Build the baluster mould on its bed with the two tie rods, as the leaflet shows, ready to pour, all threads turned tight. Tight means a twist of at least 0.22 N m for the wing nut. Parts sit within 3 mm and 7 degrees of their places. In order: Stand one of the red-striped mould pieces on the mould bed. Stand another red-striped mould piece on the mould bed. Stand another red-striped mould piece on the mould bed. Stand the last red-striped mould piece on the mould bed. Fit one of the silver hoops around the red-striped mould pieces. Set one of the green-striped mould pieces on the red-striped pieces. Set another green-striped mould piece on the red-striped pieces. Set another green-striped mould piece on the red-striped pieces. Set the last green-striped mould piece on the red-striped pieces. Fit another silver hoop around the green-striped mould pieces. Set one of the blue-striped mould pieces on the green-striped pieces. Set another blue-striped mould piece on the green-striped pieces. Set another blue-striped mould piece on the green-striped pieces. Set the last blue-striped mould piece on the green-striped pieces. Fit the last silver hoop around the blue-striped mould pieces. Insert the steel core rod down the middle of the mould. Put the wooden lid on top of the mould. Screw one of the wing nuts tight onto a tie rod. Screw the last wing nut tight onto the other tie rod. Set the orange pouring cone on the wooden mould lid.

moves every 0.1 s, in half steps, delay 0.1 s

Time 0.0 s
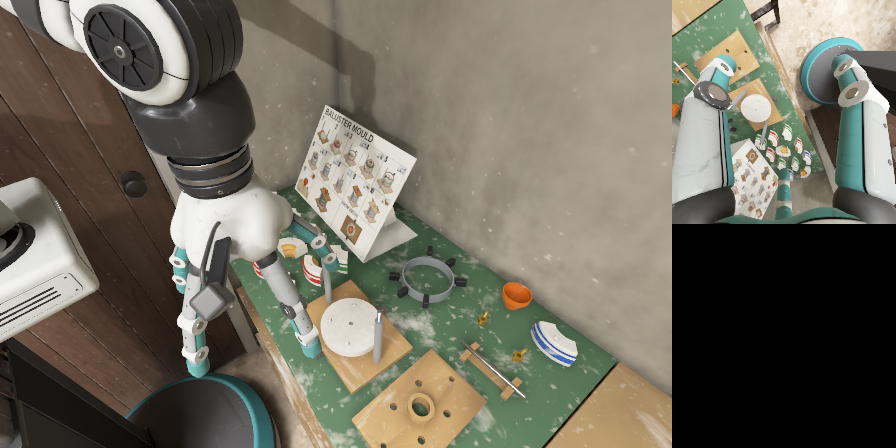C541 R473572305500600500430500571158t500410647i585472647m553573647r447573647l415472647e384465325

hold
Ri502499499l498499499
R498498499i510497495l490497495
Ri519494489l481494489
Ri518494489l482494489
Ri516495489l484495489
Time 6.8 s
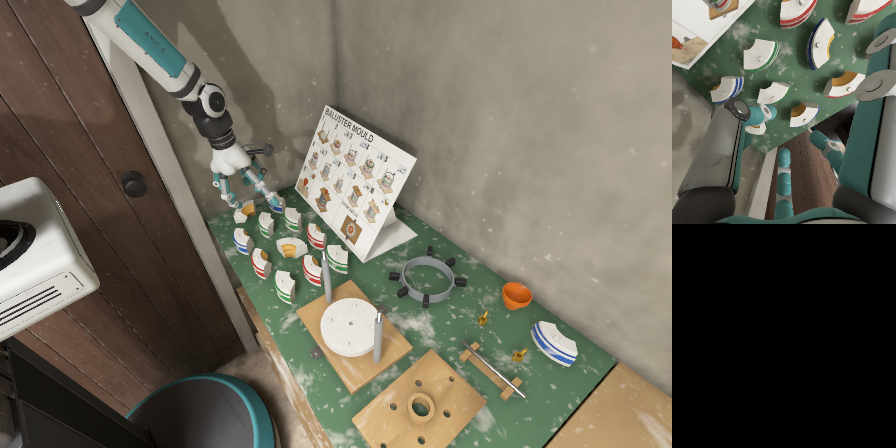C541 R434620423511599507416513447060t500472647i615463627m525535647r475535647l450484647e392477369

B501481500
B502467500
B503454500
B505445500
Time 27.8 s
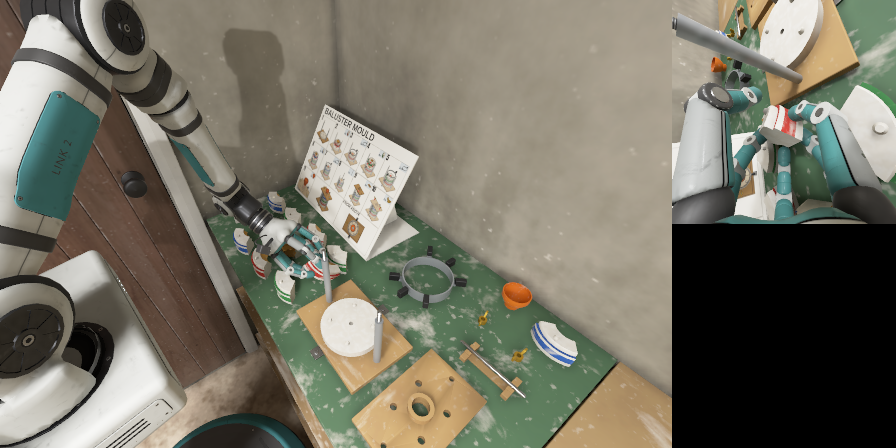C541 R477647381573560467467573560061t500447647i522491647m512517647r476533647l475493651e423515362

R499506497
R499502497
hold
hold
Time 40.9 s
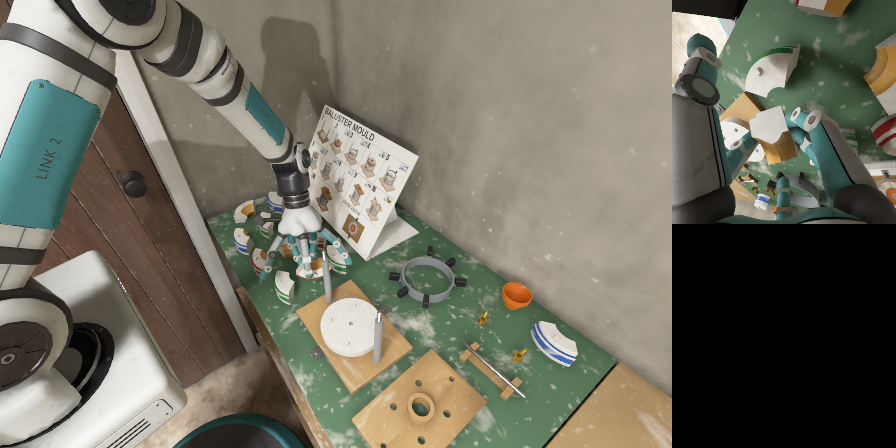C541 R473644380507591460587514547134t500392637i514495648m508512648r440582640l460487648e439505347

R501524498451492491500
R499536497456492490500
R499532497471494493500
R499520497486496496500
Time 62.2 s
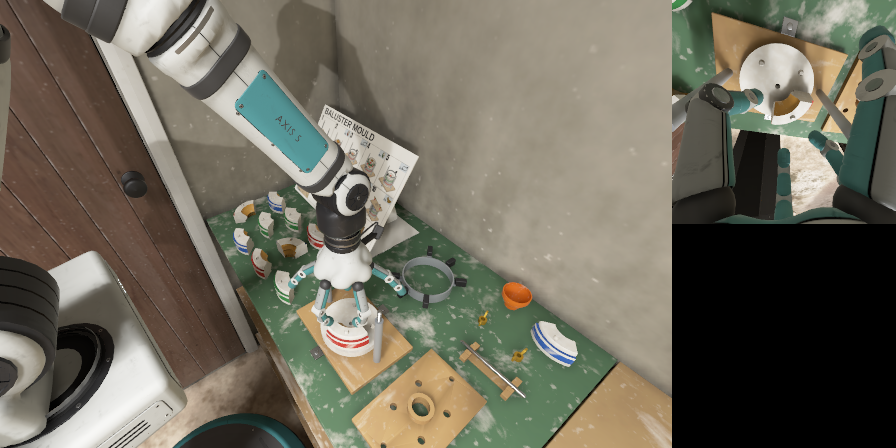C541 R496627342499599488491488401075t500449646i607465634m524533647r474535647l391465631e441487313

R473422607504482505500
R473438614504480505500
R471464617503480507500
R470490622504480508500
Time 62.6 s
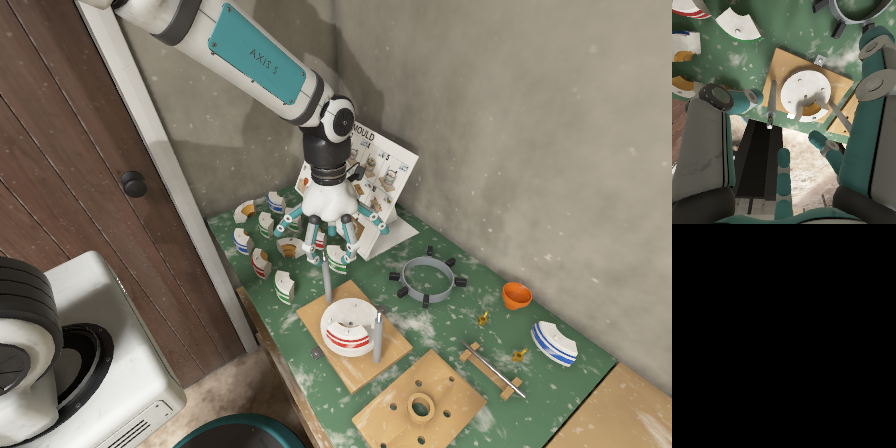C541 R490610364497599490504490401075t500449646i607465634m524533647r474535647l391465631e433485316

R470518622504480508500
R471540617506480506500
R472564608504482505500
R473578602504482505500
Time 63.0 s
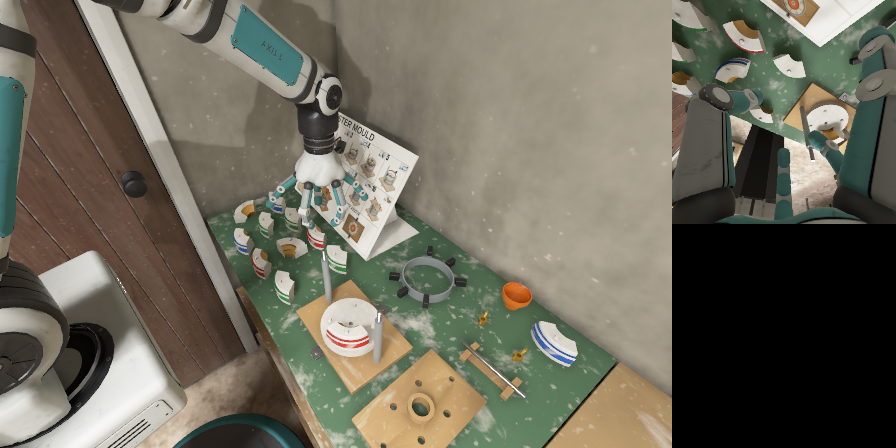C541 R484613391494599491519493402075t500449646i607465634m524533647r474535647l391465631e437492330

R477584597504484505500
R479580587504486505500
R486558558503490502500
R495532530503494502500
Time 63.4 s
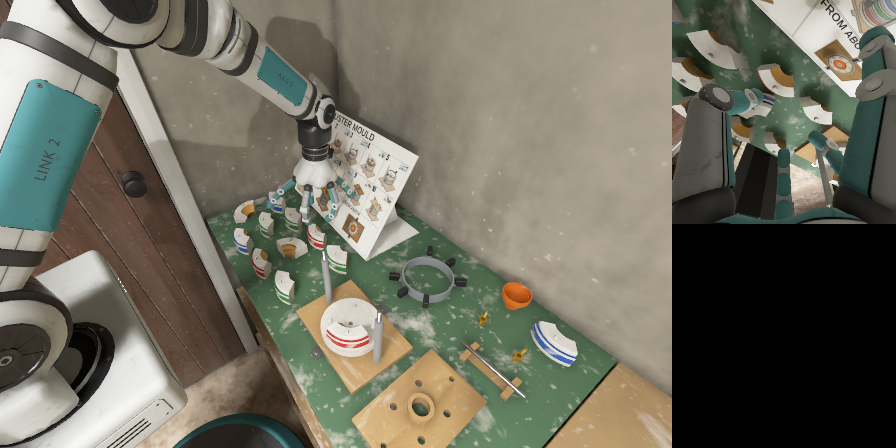C541 R478629412491599491531495405075t500449646i607465634m524533647r474535647l391465631e441506347

R499510509
hold
R501500498i501500499
hold
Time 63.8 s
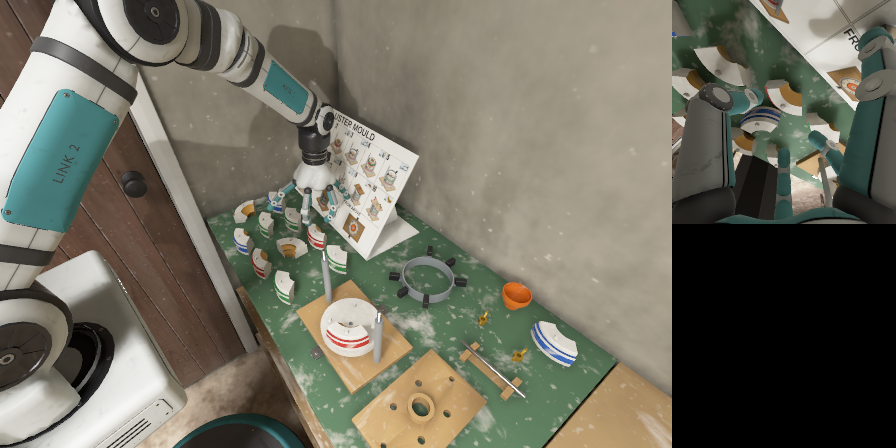C541 R477634417490599492534496406075t500449646i606465634m524533647r474535647l391465631e442510351

hold
Ri502500498
Ri503500498
Ri504500497
R501498496500500500500
Ri502499499
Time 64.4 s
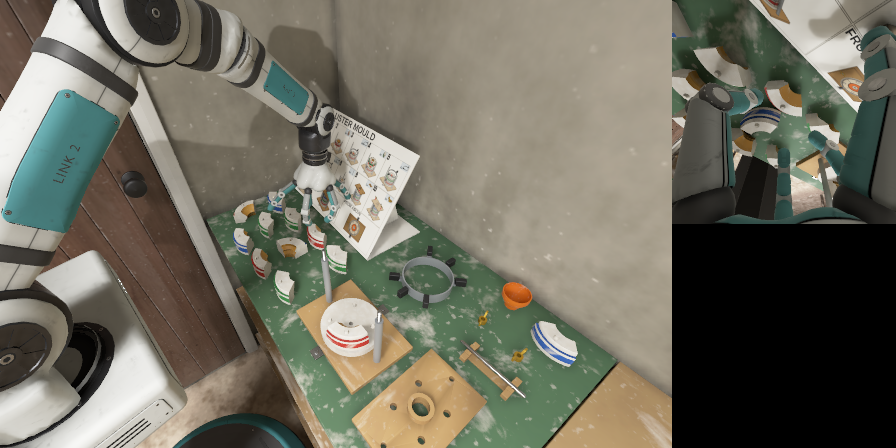C541 R477634417490599492534496406075t500449646i607466633m524533647r474535647l391465631e442510351

R499498497i500499500
Rt500482500i500499500m508511502l509503507
Rt500483500i501499499l511504508
Rt500480498m508511501l512504508
Rt500480496i497501503m508511500l512504507
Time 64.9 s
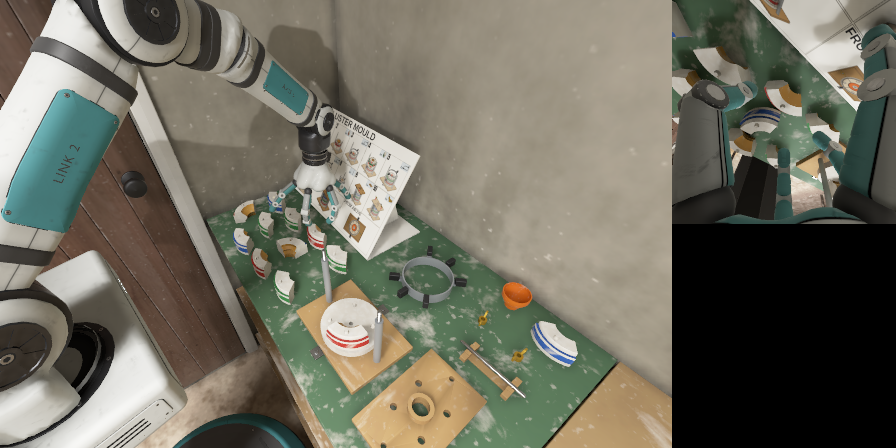C541 R477634417490599492534496406090t500436647i608465633m530541648r474535647l397467636e442510351

Rt500480495i490503507m508511500l512504506
Rt500482494i490503507m508511499l512504506
Rt500486496m508511499l513504505
Rt500491497m508511498l513504505
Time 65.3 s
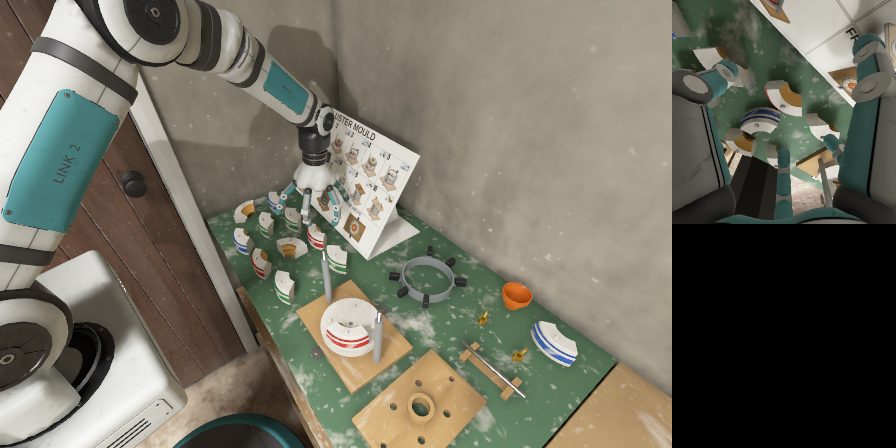C541 R477634417490599492534496406116t500412641i601467638m539553648r474535647l412471644e442510351

Rt500493498m508511497l513504504
Rt500493498m508511497l513504503
Rm508511496l513504503
Rt500494498m508511495l513504502
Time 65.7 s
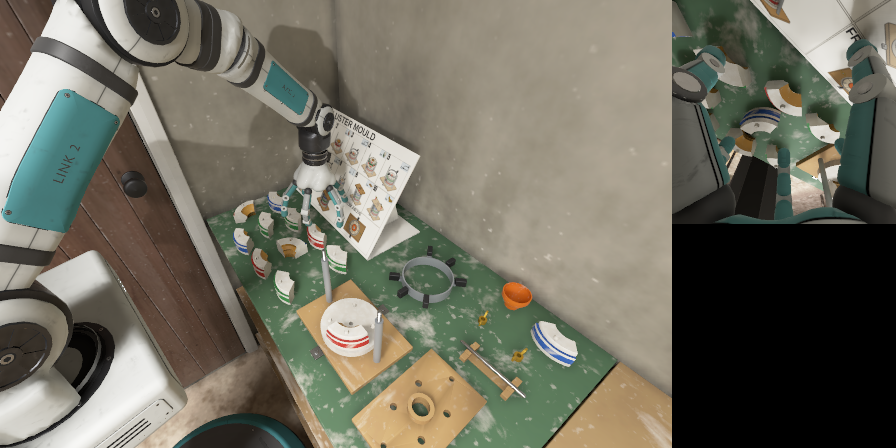C541 R477634417490599492534496406134t500401638i598468640m548567646r474535647l427476649e442510351

Rt500494498m508510495l513504501
Rt500494497m507510494l512504501
Rt500494497m507510494l510503500
Rt500494496m506509494l508503499
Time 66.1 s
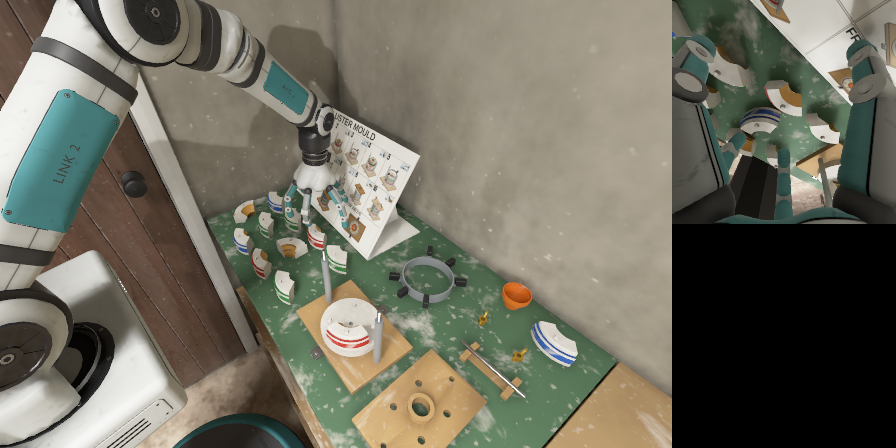C541 R477634417490599492534496406150t500393635i598468640m558579640r474535647l442481651e442510351

Rt500495496m505507495
Rt500495496m504505496l505502499
Rt500494495m503504497l505501499
Rm502503498l505501498
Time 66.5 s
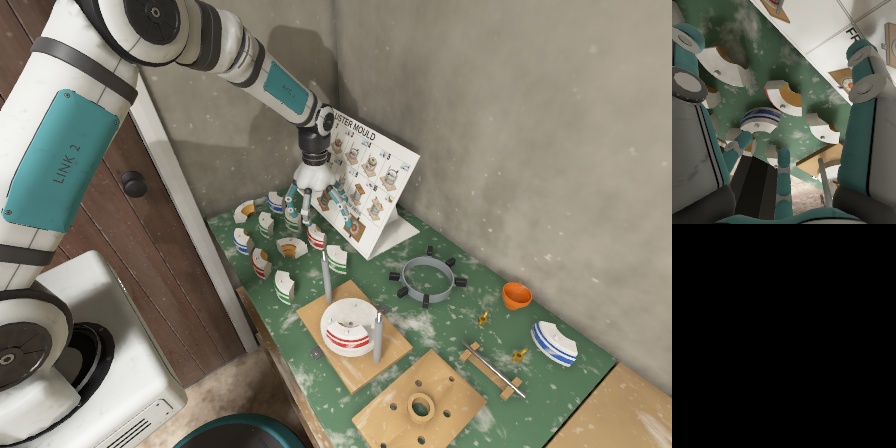C541 R477634417490599492534496406158t500386630i598468640m564589634r474535647l450484650e442510351

Rt500498498m502503498l504501498
Rm502503498l503501498
Rm502503498l504501498
Rm502503498
Rl502501499
hold
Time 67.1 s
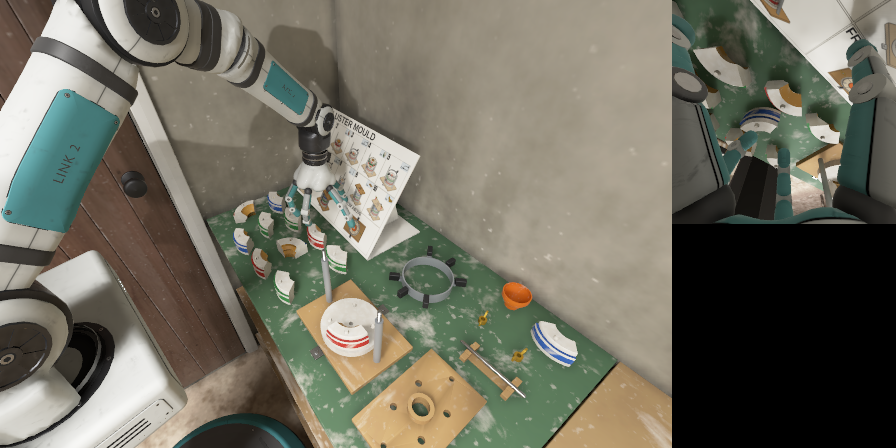C541 R477634417490599492534496406158t500381627i598468640m569595629r474535647l459486647e442510351

R501496498
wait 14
R499500497
R501504496
R501512496
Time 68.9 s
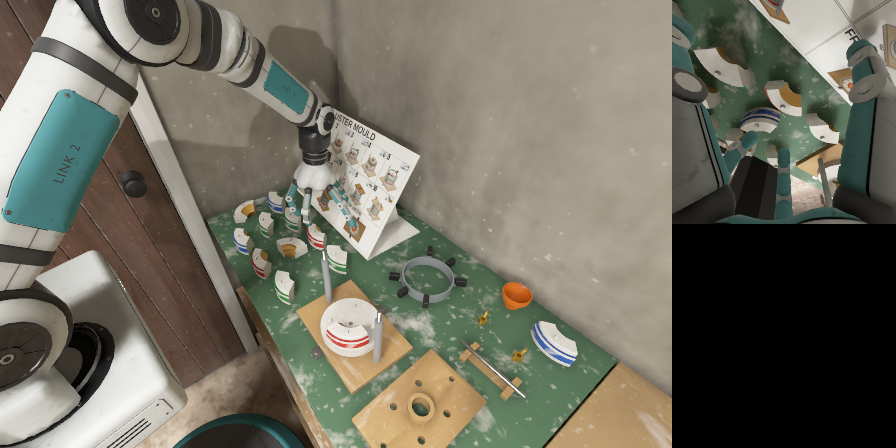C541 R477634417490599492534496406158t500381627i598468640m569595629r474535647l459487647e442510351

R501524496
R499538497
R499548497
R499554497
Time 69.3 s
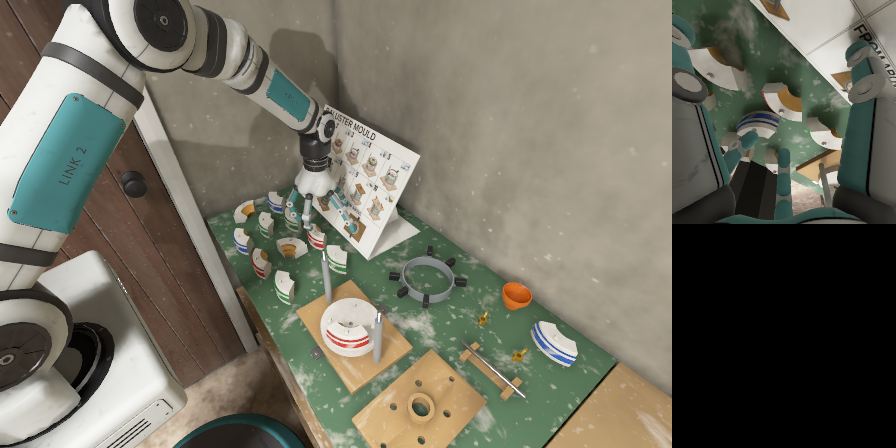C541 R477639417490599492534496406158t500381627i597469640m569595629r474535647l459487647e443513353

R499554497i501500500
R499550497i501500500
R499542497i499500500
R499532497
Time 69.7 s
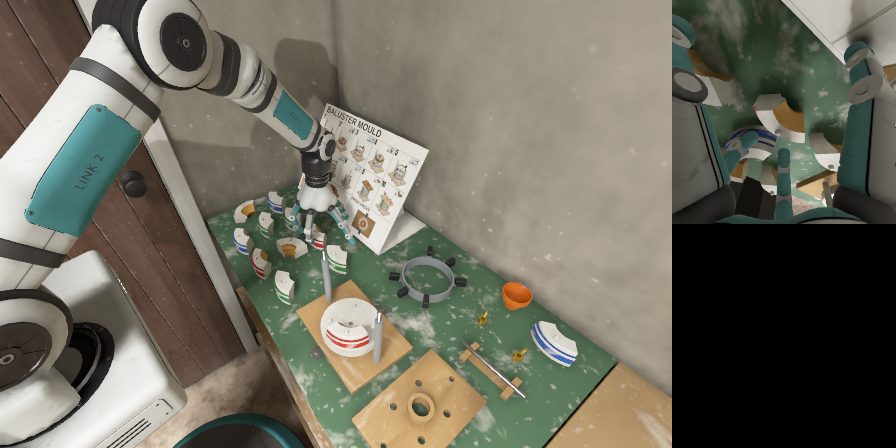C541 R477651416490599492534496406158t500381627i596469641m569595629r474535647l459487647e445519356

R501518498i501500499
hold
R501502498
hold
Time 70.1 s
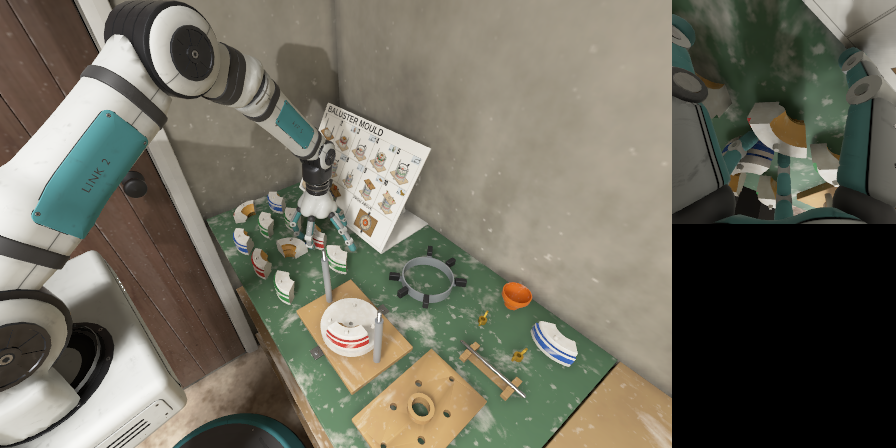C541 R477655416491599493534496406158t500381627i592470643m569595629r474535647l459487647e446522358

hold
hold
hold
Ri504499498
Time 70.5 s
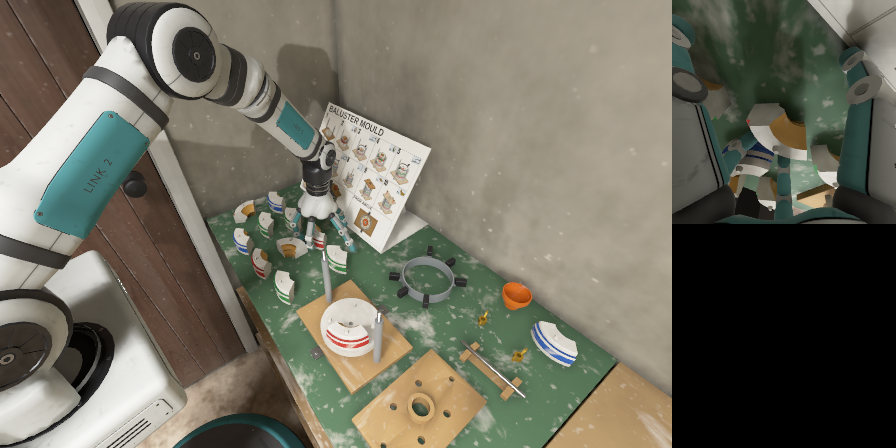C541 R477656417491599493534496406158t500381627i592470643m569595629r474535647l459487647e446522358

hold
Ri493502504r504494500l507502500
Ri491503504
Ri492503503r505494500l507502500
Rr504495500l505502500
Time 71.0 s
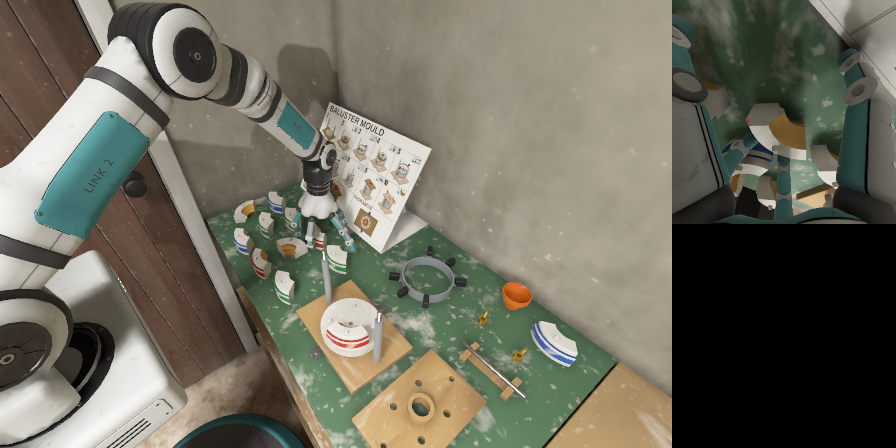C541 R477656417490599492534496406158t500381627i588471645m569595629r477531647l464488647e446522358

Ri498501501
Ri498501501
hold
Ri497501501r501499500l501500500
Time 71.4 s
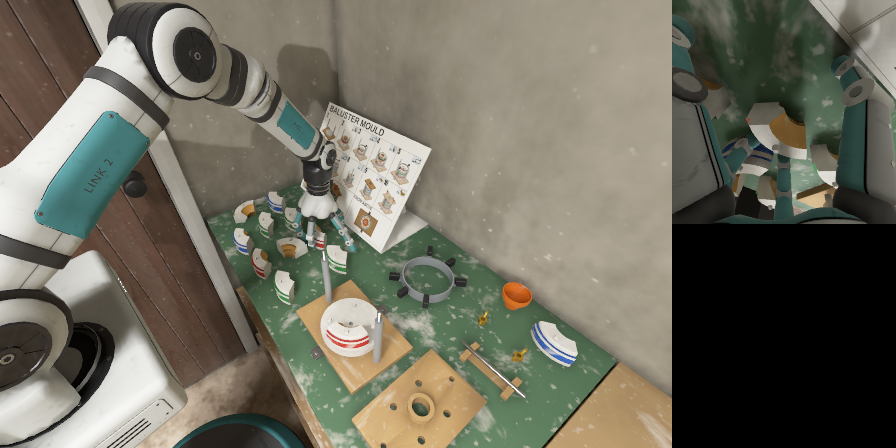C541 R477656417490599492534496406158t500381627i584473646m569595629r480527647l468490647e446522358

Ri496501501
Ri495502501
Ri495502502
Ri495502502
Ri495502501
hold
R501496496i496501501
R501488496
R501468496i498501501
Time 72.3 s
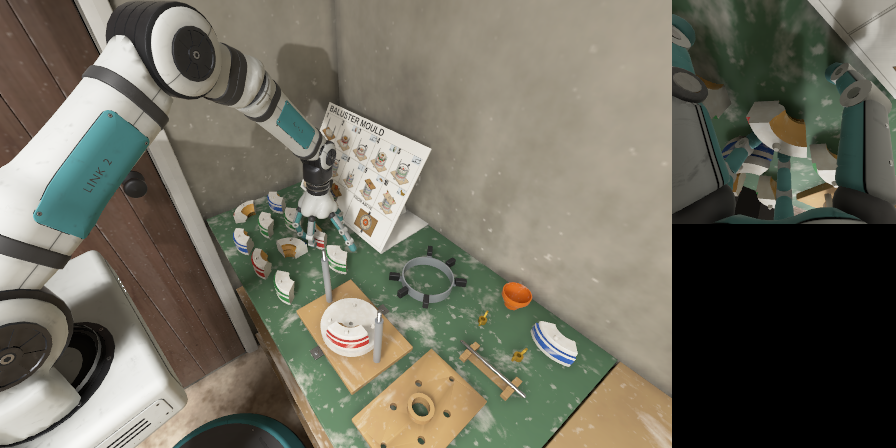C541 R477655416491599493534496406158t500381627i577475648m569595629r481526647l469490647e446522358

R499438494
R502414479500506500500
R506400454501514498500
R511400428501522498500
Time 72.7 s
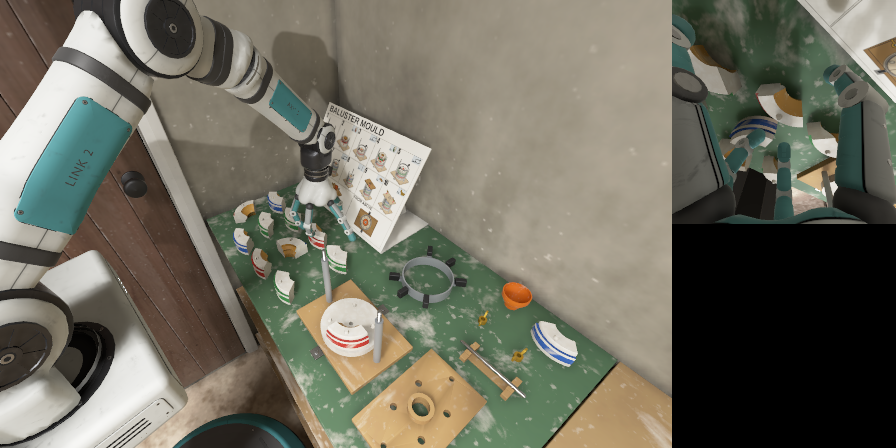C541 R478641414490599493531496405158t500381627i576476649m569595629r481526647l469490647e444514353

R514404409501528498500
R515408400500530500500
R515410397498532499500
R516414396498534499500
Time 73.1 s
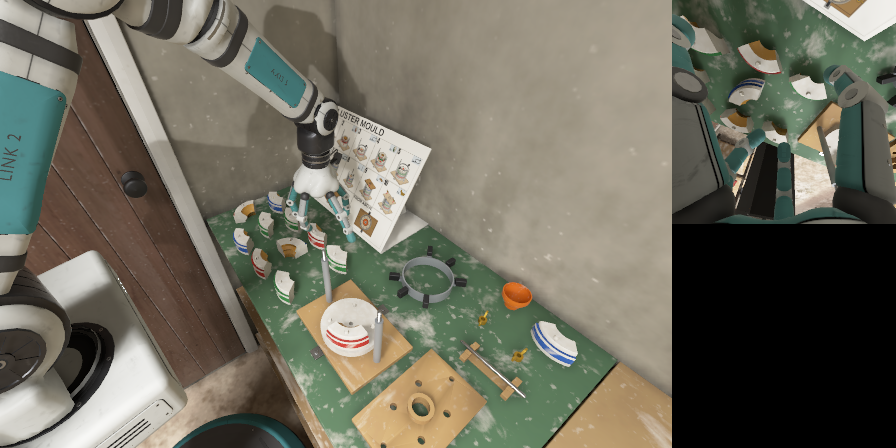C541 R481621395491599496511497401158t500381627i576476649m569595629r481526647l469490647e439497336

R517420391499534497500
R518434385499534497500
R518456378499538497500
R518480378498538499500
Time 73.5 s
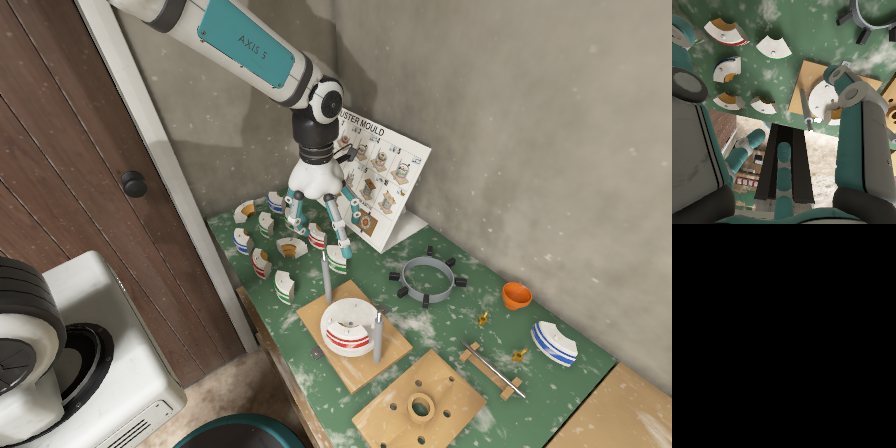C541 R484606372492600499485498401158t500381627i576476649m569595629r481526647l469490647e431485316

R519498381497536498500
R515520400497530498500
R510546430498522499500
R506572461498512499500
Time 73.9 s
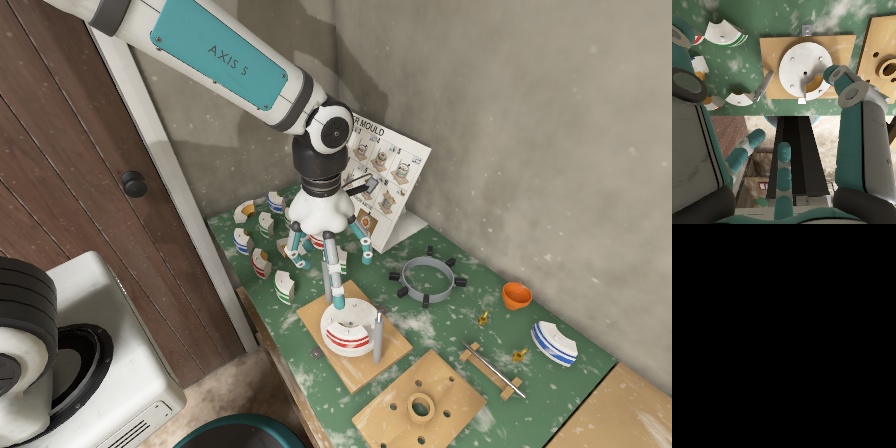C541 R487607349493600501461498408158t500381627i576476649m569595629r481526647l469490647e426481305

R504592483
R502598494
R499592497
R498570499
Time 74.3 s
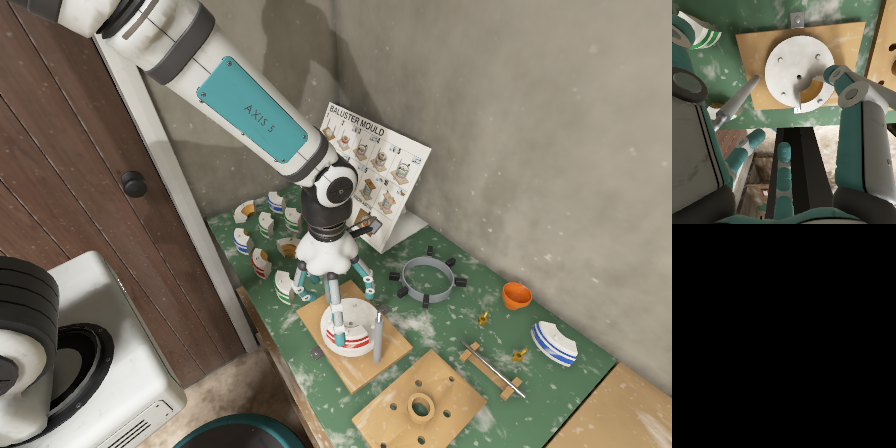C541 R488627346493600500458497409158t500381627i576476649m569595629r481526647l469490647e436485310

R498540499
R499516497
R499504497
hold
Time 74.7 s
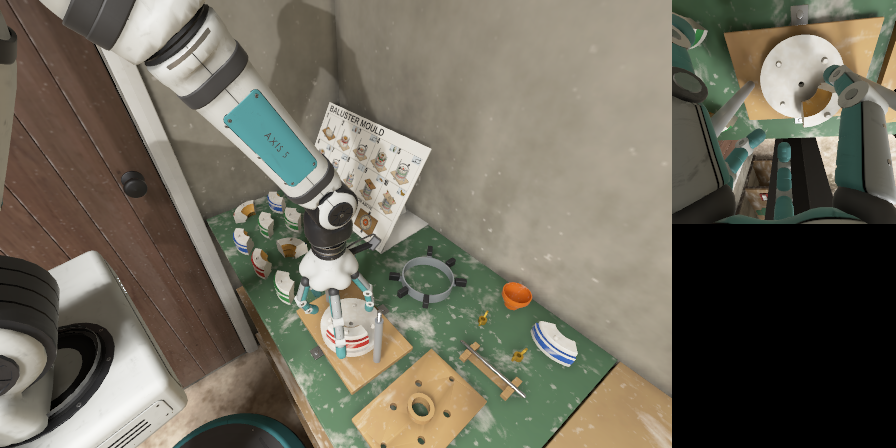C541 R488635346494600500458497409158t500381627i576476649m569595629r481526647l469490647e443489315

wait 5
Ri491502501r496505500l493498500
Ri487504502
Ri487504502r496506500l493498500
Ri487504501r496505500l495498500
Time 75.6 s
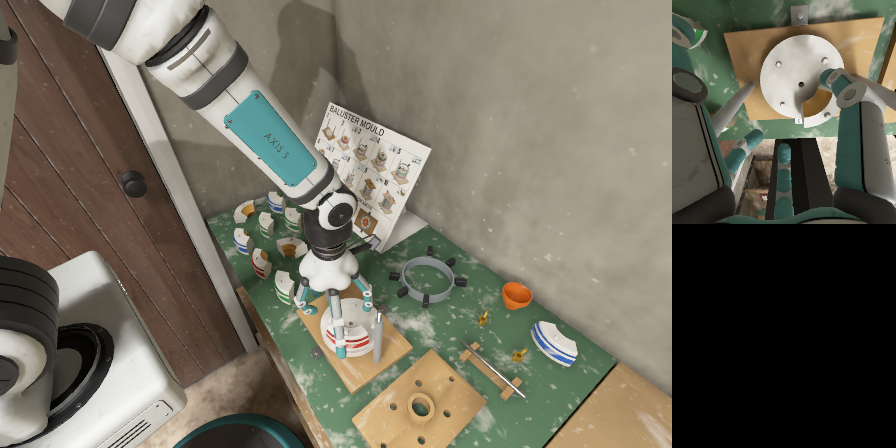C541 R488635346494600500458497409158t500381627i569478650m569595629r479529647l464488647e443489315

Ri487504501l497499500
Ri487504500
Ri487504499
Ri487504499
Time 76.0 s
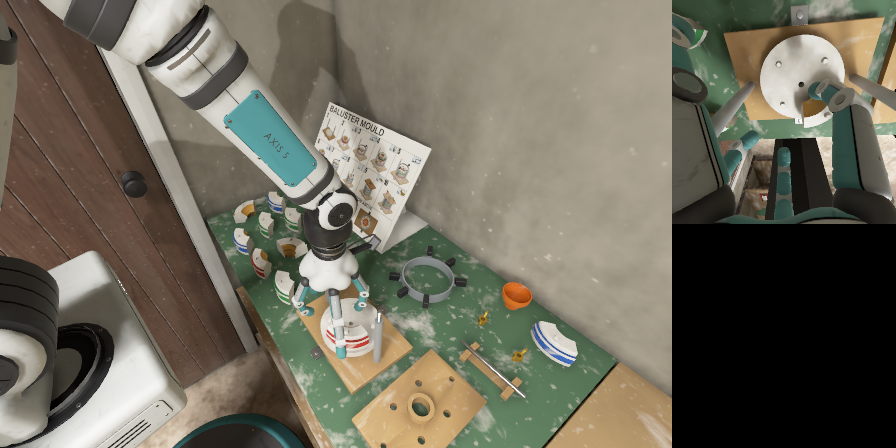C541 R488635346494600500458497409158t500381627i553483651m569595629r475534647l460487647e443489315

Ri487504498
Ri487504498
Ri488504497
Ri489503498
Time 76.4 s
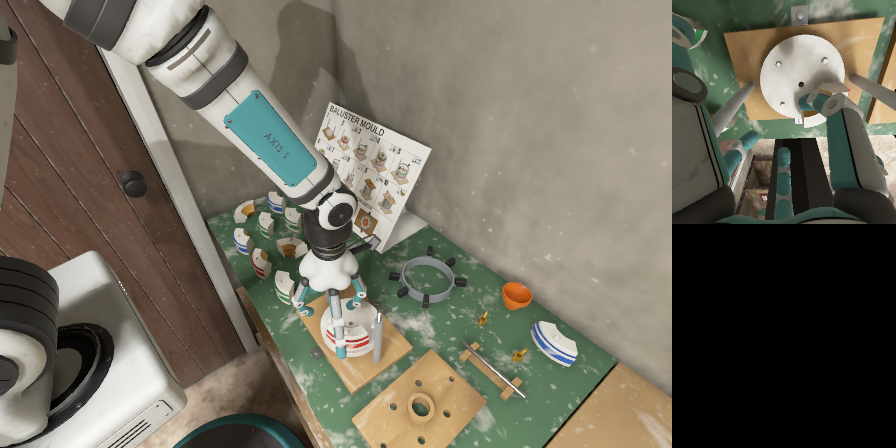C541 R488635346494600500458497409158t500381627i538488649m569595629r475534647l460487647e443489315

hold
R499490497i496501499
R498478499
R497450501
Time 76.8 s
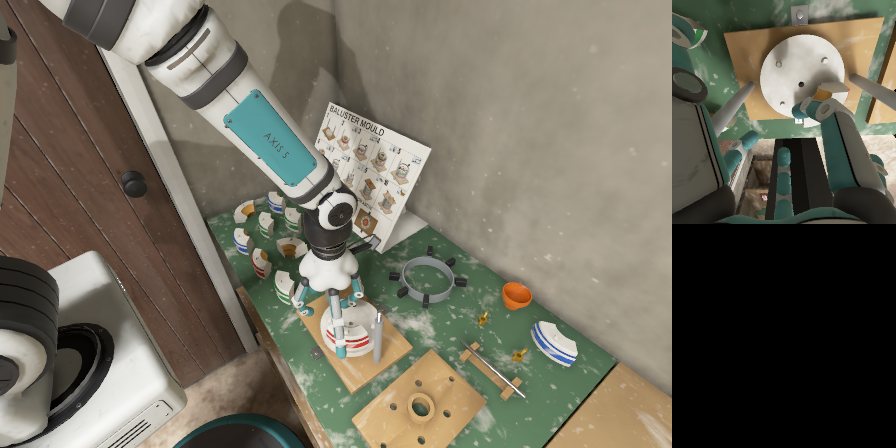C541 R488634346494600500458497409158t500381627i528491647m569595629r475534647l460487647e443488314

R499424509500498500500
R494410534502490501500
R490414566501480503500
R486436594501470503500
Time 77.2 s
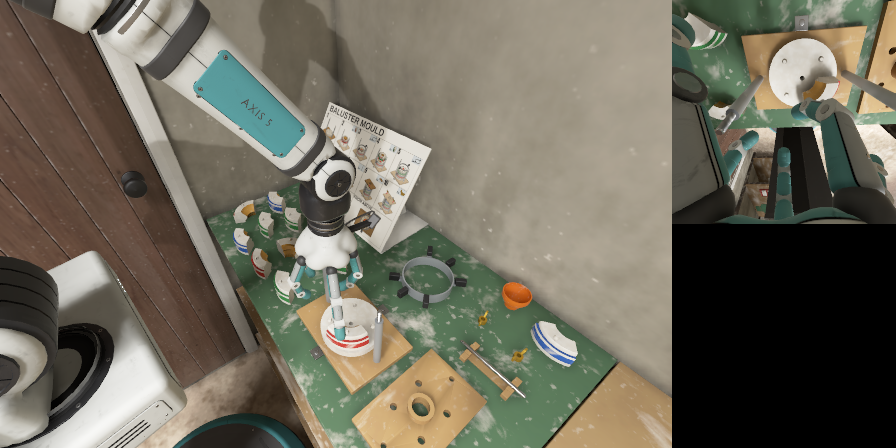C541 R488620349494600500461498408158t500381627i527491646m569595629r475534647l460487647e434484310

R485466614501462503500
R482496622499460504500
R482520622499460504500
R482548618501464503500
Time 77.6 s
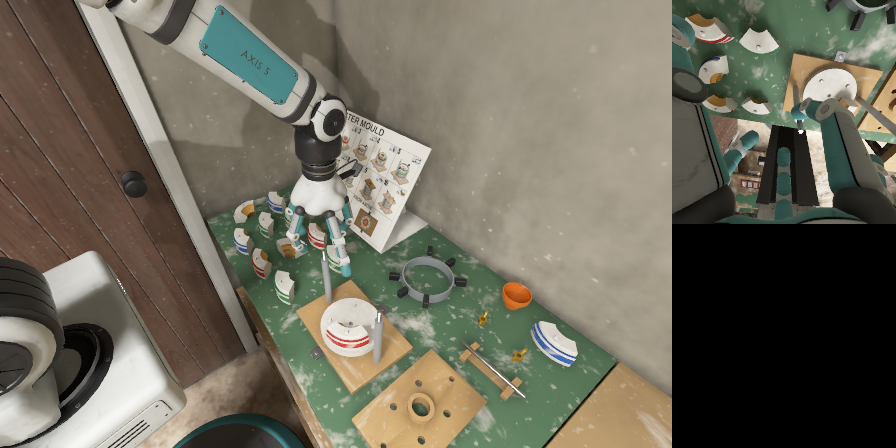C541 R484612372492600498486496401158t500381627i527491646m569595629r475534647l460487647e433486318

R484572612502466504500
R484584604502466504500
R485588600501466503500
R485586596502470501500
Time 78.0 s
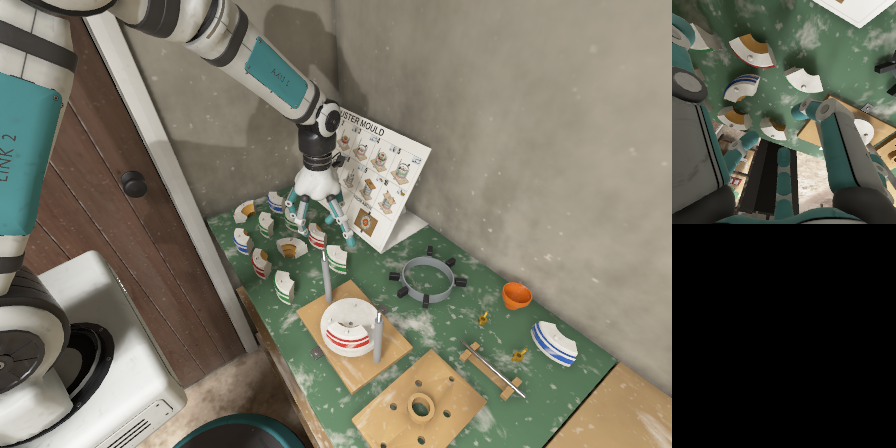C541 R481625397490599494513496401158t500381627i527491646m569595629r475534647l460487647e440498337

R489580586502472501500
R492556559502480501500
R496532531502490501500
R499510509503496499500
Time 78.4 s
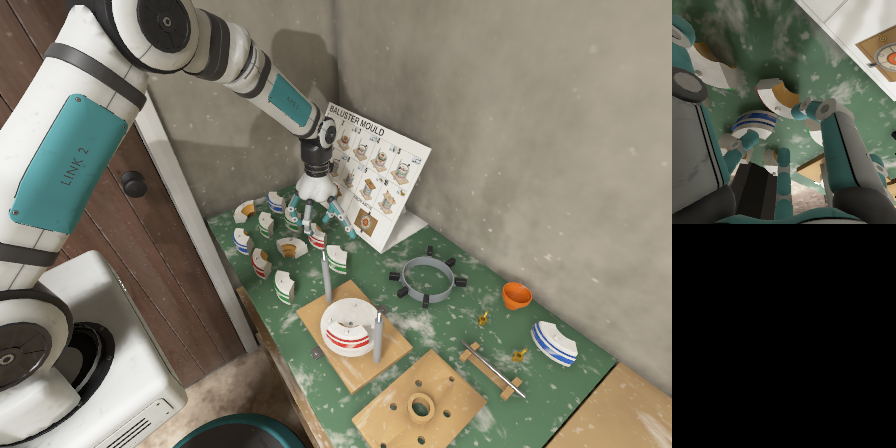C541 R478641415490599491532495405158t500381627i527491646m569595629r475534647l460487647e444514353

R500502500
hold
hold
hold
hold
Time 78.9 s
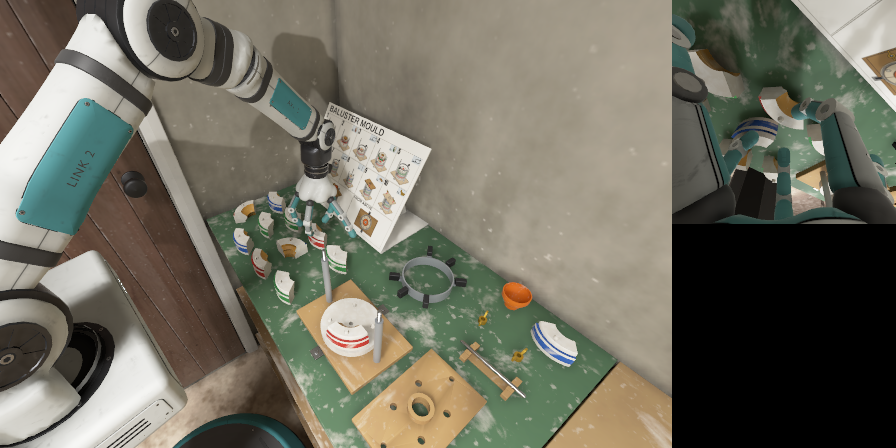C541 R477643417491599492534496406158t500381627i527491646m569595629r475534647l460487647e444515354

hold
R502498497
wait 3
R501502496
R502510497
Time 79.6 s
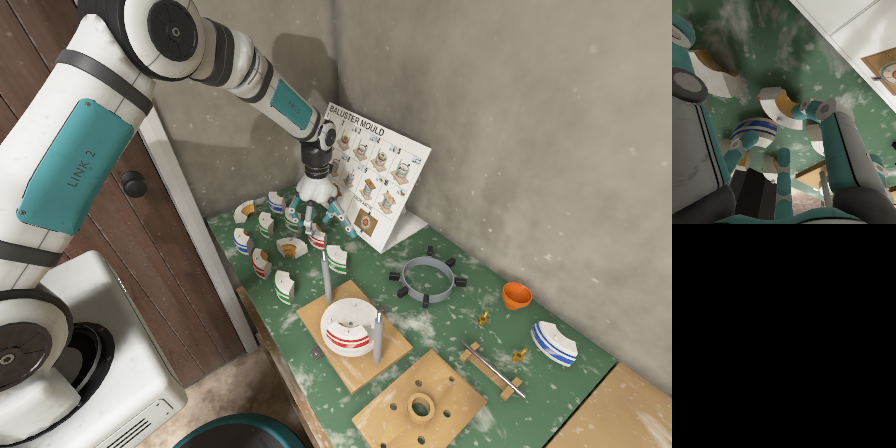C541 R478643417491599492534496406158t500381627i527491646m569595629r475534647l460487647e444515354

R502524497
R501536498
R499544497
R499542497
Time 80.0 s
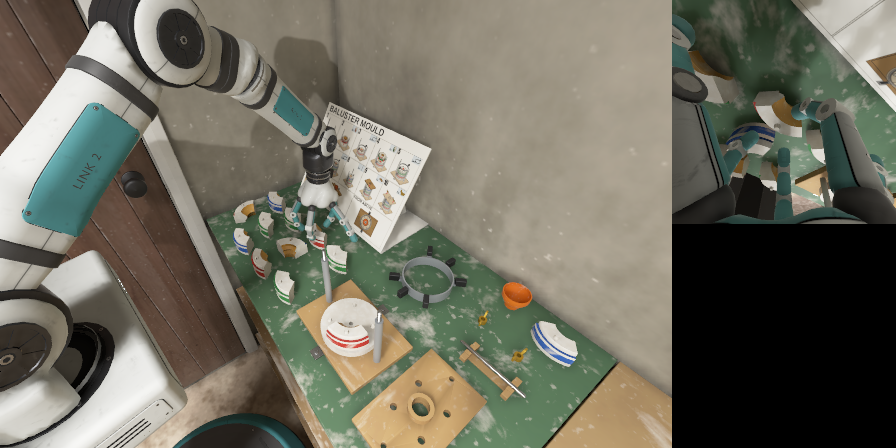C541 R478648417490599492534496406158t500381627i527491646m569595629r475534647l460487647e445518356

R499530497
R499516497
hold
hold
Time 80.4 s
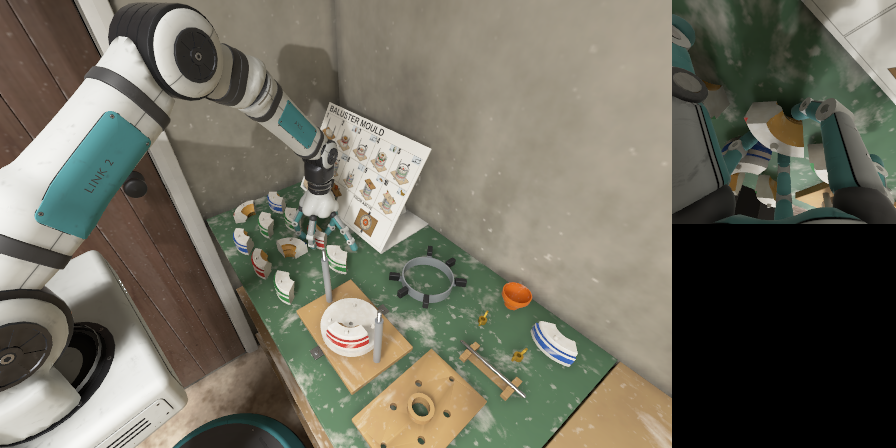C541 R478655417490599492534496406158t500381627i527491646m569595629r475534647l460487647e447522358

hold
Ri495502501r505494500l508503500
hold
Ri495502501r505493500l508503500
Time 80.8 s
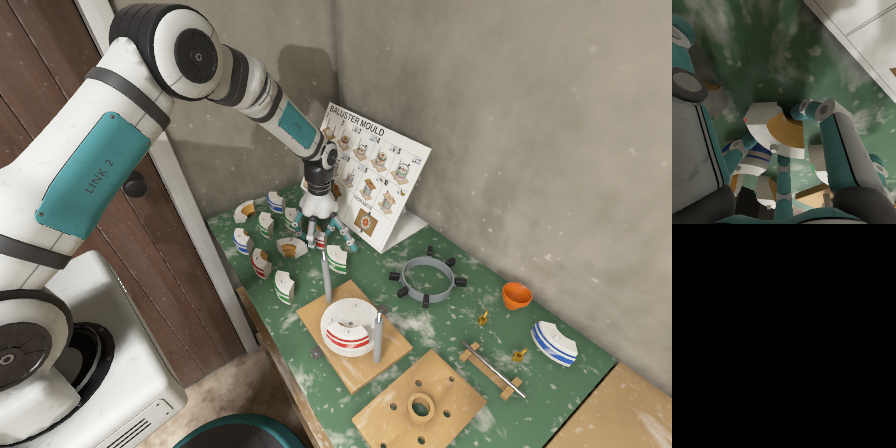C541 R478656417491599492534496406158t500381627i525492647m569595629r477532647l463488647e447522358

Ri495502500
Ri495502500l504501499
Ri494502500
Rl504501499
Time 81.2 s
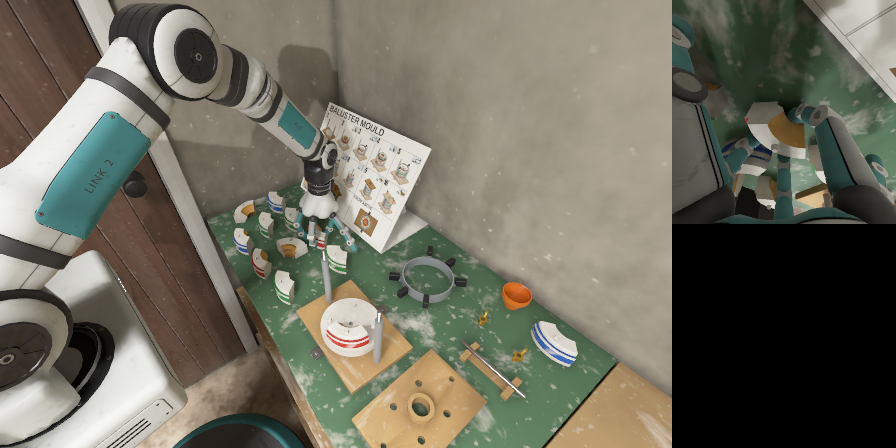C541 R478655417491599492534496406158t500381627i521493648m569595629r480527647l468490647e447522358

Ri494502499r501499499l505501498
Ri492502498r502498499l506501498
Rr502498498
Rr503497498l506501498
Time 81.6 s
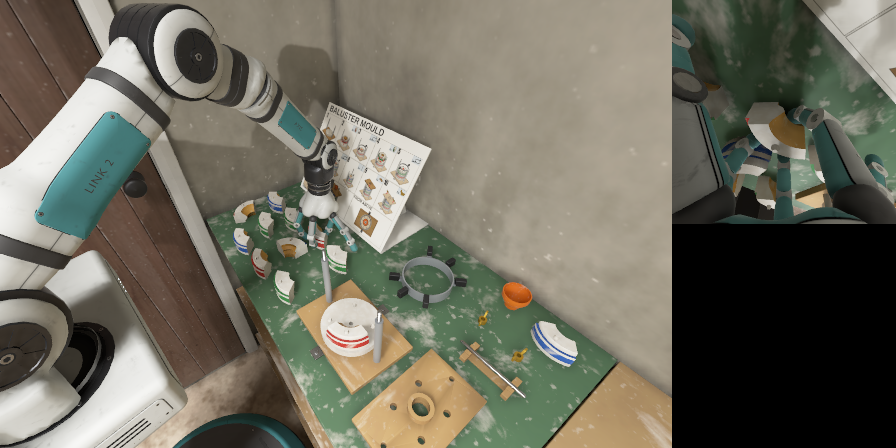C541 R478655417491599492534496406158t500381627i519494650m569595629r480527647l469490647e447522358

hold
hold
R501490498
R501478498
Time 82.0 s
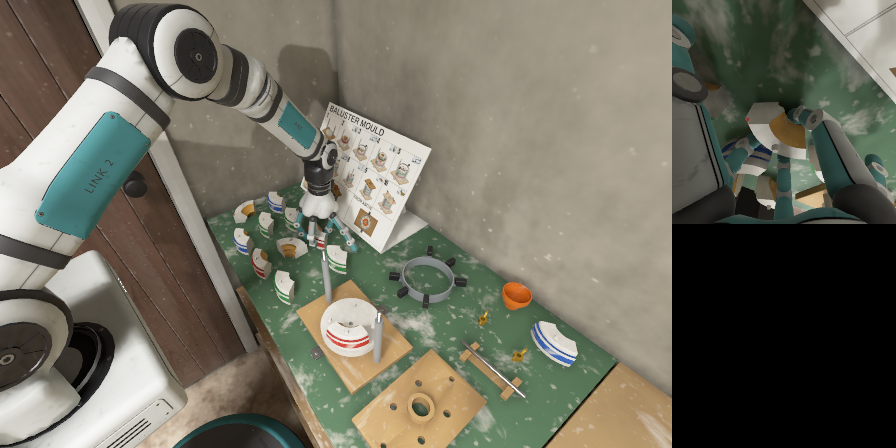C541 R478655417491599492534496406158t500381627i519494650m569595629r481527646l469490646e447522358

R501452496
R500426488500502500500
R504404464500510500500
R509398439501518498500
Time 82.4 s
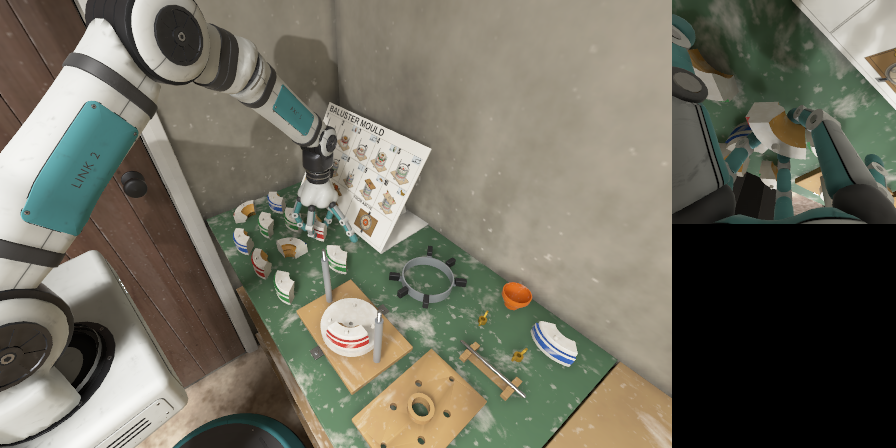C541 R478644415491599493533496406158t500381627i519494650m569595629r481527646l469490646e445517355

R512400417501524498500
R513406403501530498500
R514410399500532500500
R513412396500532500500
